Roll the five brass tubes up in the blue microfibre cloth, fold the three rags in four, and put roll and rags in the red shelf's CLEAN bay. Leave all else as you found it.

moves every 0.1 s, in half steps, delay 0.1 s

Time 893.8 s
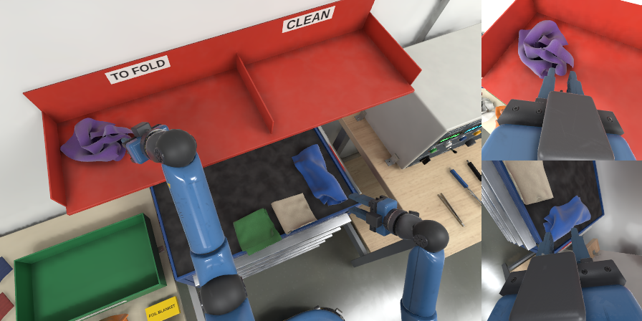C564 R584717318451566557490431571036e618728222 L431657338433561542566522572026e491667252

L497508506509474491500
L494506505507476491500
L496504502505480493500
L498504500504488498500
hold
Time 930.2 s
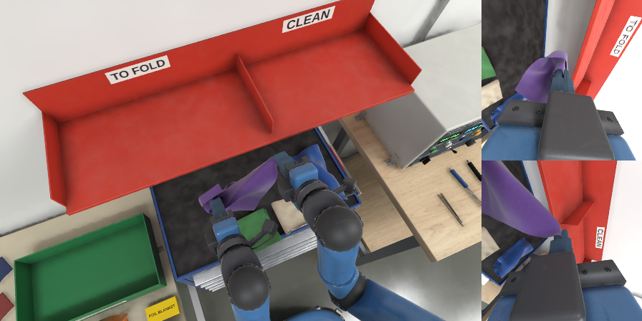C564 R522651324467547582482412543002e566697256 L484669302466546582483411543002e510714220

hold
hold
L500500500500500500538
hold
hold
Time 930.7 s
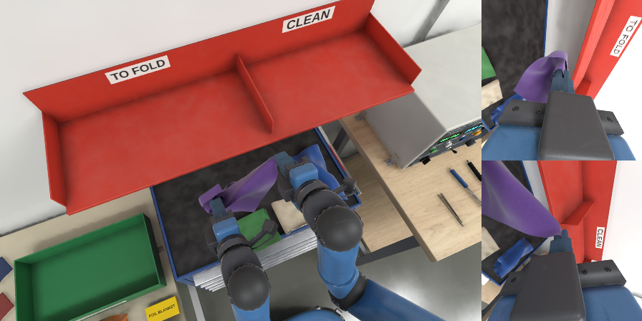C564 R522651324467547582482412543002e566697256 L484669302466546582482411543002e510714220

hold
hold
R500500500
hold
hold
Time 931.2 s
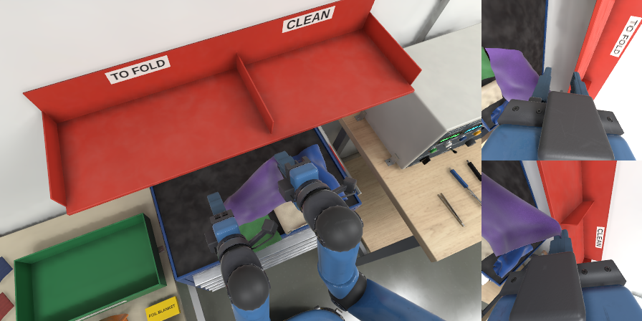C564 R523651324467547582482412543002e566697256 L484669302466546582482411543040e510714220

hold
hold
hold
hold
hold
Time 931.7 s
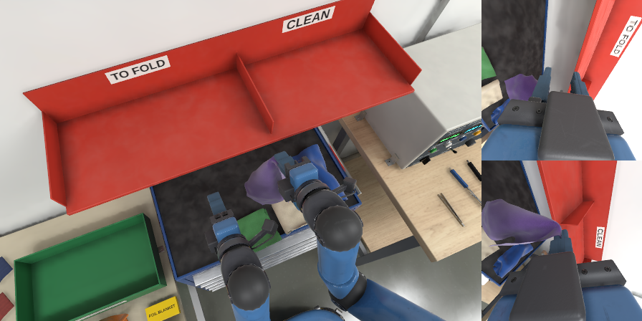C564 R522651324467547582482412543002e566697256 L484669302466546582483411543040e510714220

hold
hold
hold
hold
hold
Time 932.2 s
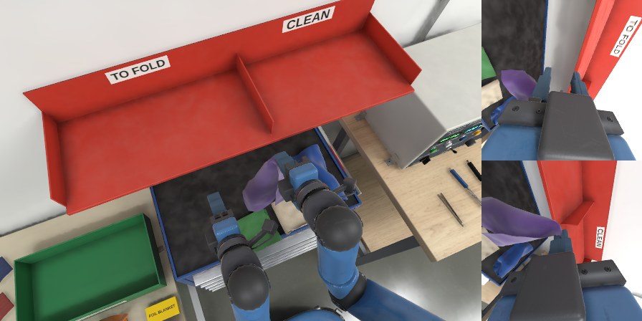C564 R522651324467547582482412543002e566697256 L484669302466546582483411543040e510714220

hold
L497502492499506506500
L495506486497512512500
L492508481496516520500
L490510477494520525500
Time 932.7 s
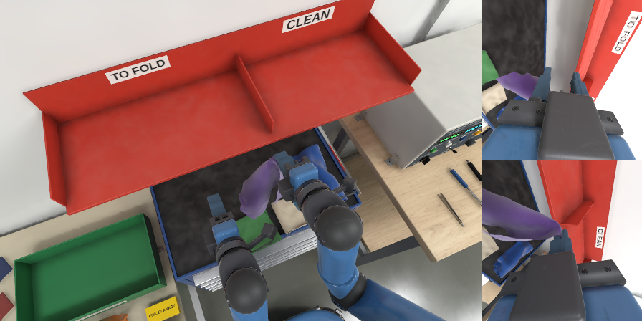C564 R523651324467547582482412543002e566697256 L484670301468546583489411545040e510715218

L490512477494522525500
L490514479494522527500
L492514481494522527500
L494512482494522527500
L496514482494522527500
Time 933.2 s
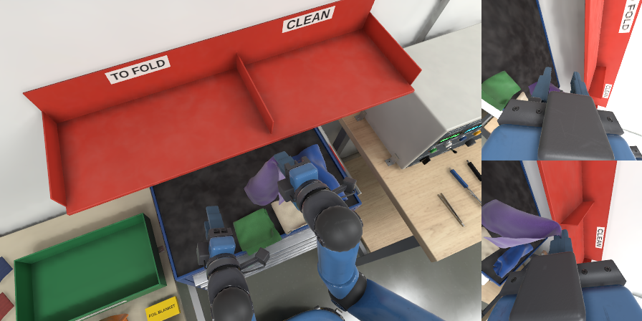C564 R522651324467547582482412543002e566697256 L481673295474543586520415549040e507719209

L496514482494522527500
L497514484496522526500
L497516486496522524500
L499516488496522524500
L501516488496522526500
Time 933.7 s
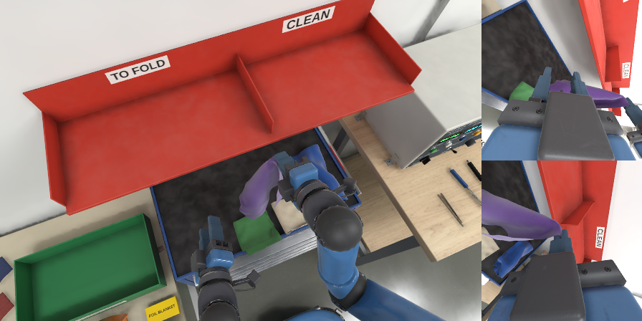C564 R522651324467547582482412543002e566697256 L480678290482542589551426545040e506723202

L501516490496522526500
L503518492498522524500
L503518494498524524500
L505518493498524524500
L506518495500524524500
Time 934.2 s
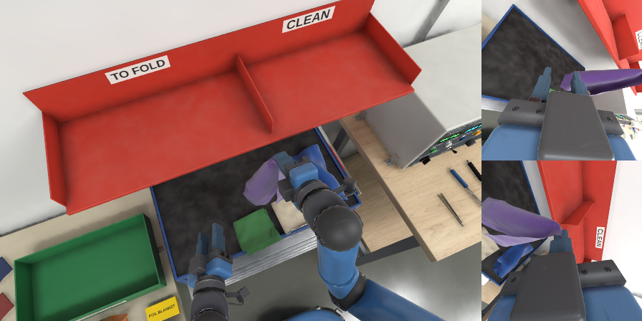C564 R522651324467547582482412543002e566697256 L481683288492541591576443532040e506725195

L508520497500524524500
L510522499502526524500
L510520501504526524500
L512520503504526522500
L514522503504526522500
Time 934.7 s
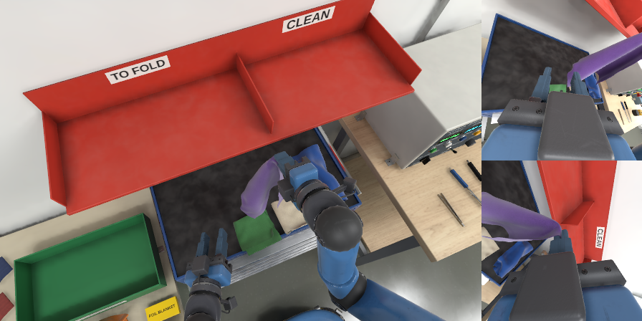C564 R522651324467547582482412543002e566697256 L483688287505539592592463511040e507726190

L514522505506526522500
L517524509508526521500
L519524510508526519500
L521526510510526519500
L521526514512528517500
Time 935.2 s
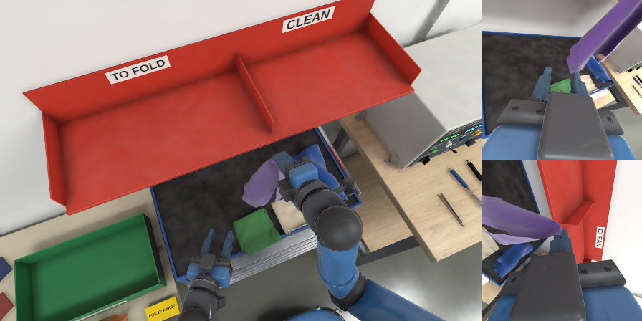C564 R522651324467547582482412543002e566697256 L487695289520536591597483485040e508727187

L524526516511526515500
L519522512511522513500
L515516509509516509500
L509508505505508506500
hold
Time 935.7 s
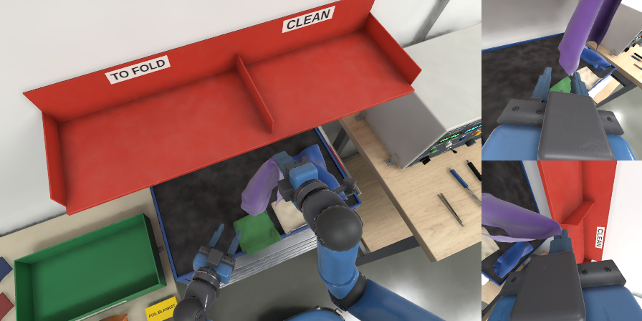C564 R522651324467547582482412543002e566697256 L493701293536531588593499463040e509727186

hold
hold
hold
hold
hold
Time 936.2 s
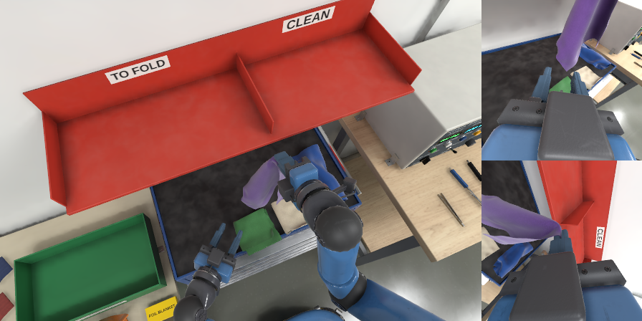C564 R522651324467547582482412543002e566697256 L493702293536531588592500462040e509727186

hold
hold
hold
hold
hold
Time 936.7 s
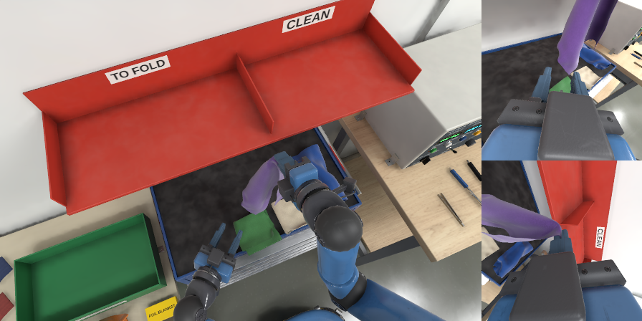C564 R522651324467547582482412543002e566697256 L493702293536531588592500462040e509727186

hold
hold
hold
hold
hold
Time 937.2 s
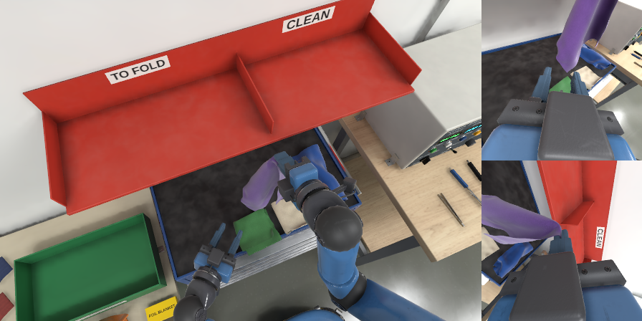C564 R522651324467547582482412543002e566697256 L493702293536531588592500462040e509727186

hold
hold
hold
hold
hold
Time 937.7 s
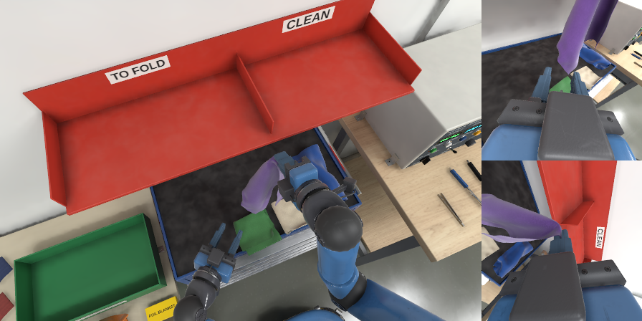C564 R522651324467547582482412543002e566697256 L493702293536531588592500462040e509727186

hold
hold
hold
hold
hold
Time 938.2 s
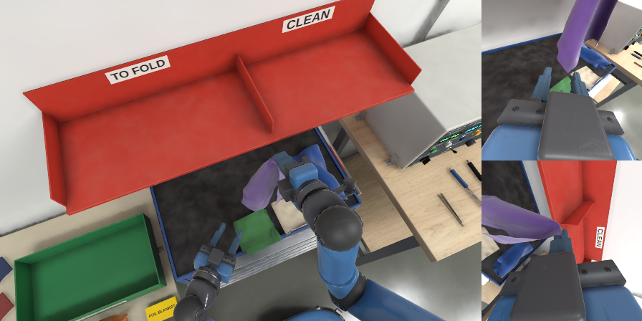C564 R522651324467547582482412543002e566697256 L493702293536531588592500462040e509727186

hold
R502500500499500494500
R502500500499502488500
R502500498500502482500
R504500498500502476500
R504500498500504474500
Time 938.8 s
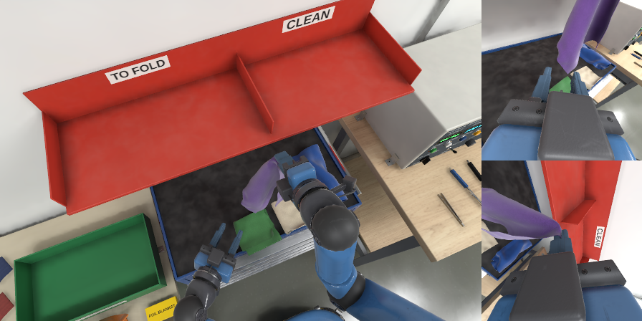C564 R523651324471549582475413543002e564695256 L493702293536531588592500462040e509727186

R504500498502504474500
R504502500502504474500
R504500500500504474500
R504500500500502474500
R504500498500502476500
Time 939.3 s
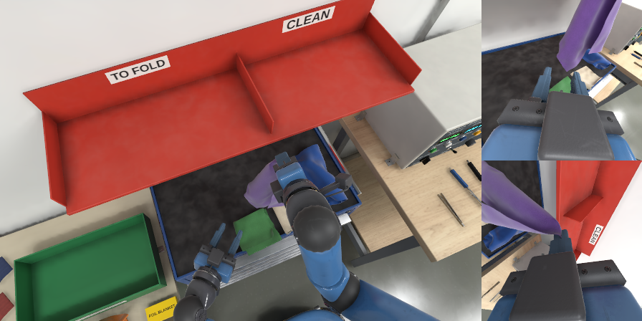C564 R524652324488554583455422544002e560691254 L493702293536531588592500462040e509727186

R504502498502504476500
R504500498502504474500
R504500500500504474500
R504500500500502476500
R504502500502502474500
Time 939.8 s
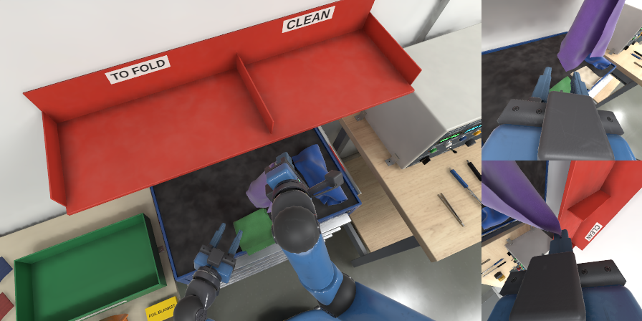C564 R525652324504555583439435546002e556689253 L493702293536531588592500462040e509727186

R504500500502504474500
R504500498500504474500
R504500498500502476500
R504500498502502476500
R504500500502504474500
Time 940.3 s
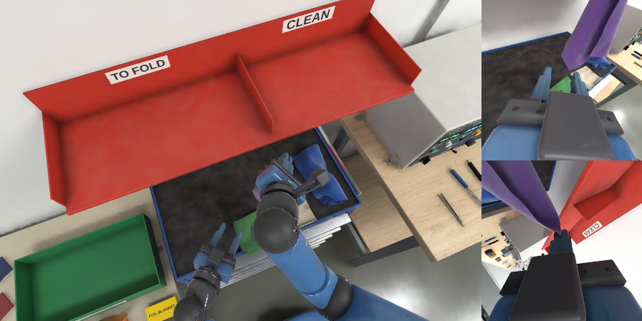C564 R526652323519552583426451547002e554687251 L493702293536531588592500462040e509727186

R504502500500504474500
R504502498500502476500
R502500498500502480500
R502500500501502484500
hold
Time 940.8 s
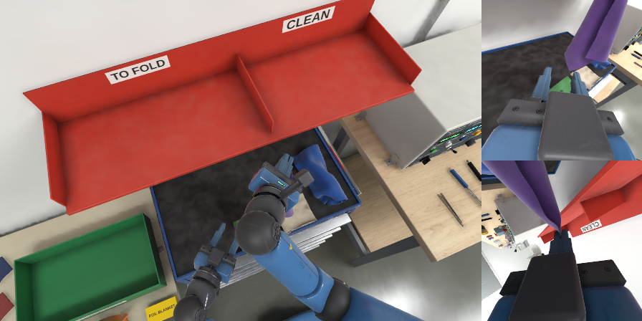C564 R527653323533545583418469549002e552687249 L493702293536531588592500462040e509727186

hold
hold
hold
hold
hold
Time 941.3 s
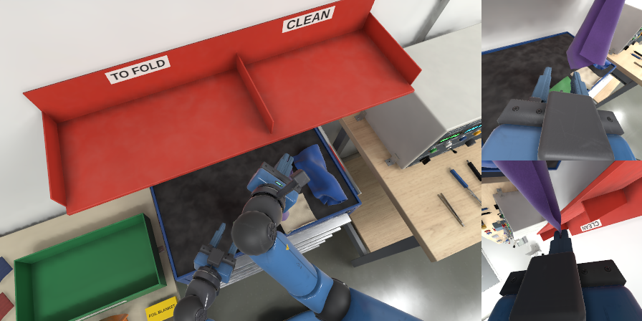C564 R527653323535544583418472549002e552687249 L493702293536531588592500462040e509727186

hold
hold
hold
hold
hold
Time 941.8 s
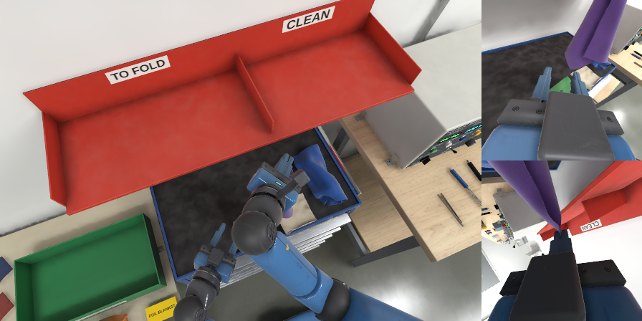C564 R527653323535544583418472549002e552687249 L493702293536531588592500462040e509727186

hold
hold
hold
hold
hold
